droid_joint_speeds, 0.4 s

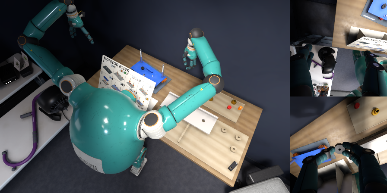R joints 107 59 -75 77 -77 96 -16, 555 -216 1067, 0 1 -100, -53 -85 -1, 16, tips 0 -17 144, 12 17 146, -12 15 145. L joints 148 104 -102 104 -61 115 -58, 332 410 1216, -1 -1 -100, 0 -100 1, 126, tips 0 75 145, 12 -74 147, -12 -74 147. Torso joints 466. Base. Camera -220 -358 1876, 46 28 -84, 48 -88 -3

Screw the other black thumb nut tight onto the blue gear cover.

[0.21, -0.32, 0.04, -0.27, 0.06, 0.15, -0.92, 0.99, 0.000, 0.000, 0.000, 0.000, 0.000, 0.000, 0.000, 0.000, 0.000, 0.00, 0.00, 0.00, 0.00, 0.00, 0.00, 0.00, 0.00, 0.000, 0.000, 0.000, 0.000, 0.000, 0.000, 0.000, 0.000, 0.000, 0.001, 0.000, 0.000, 0.000]
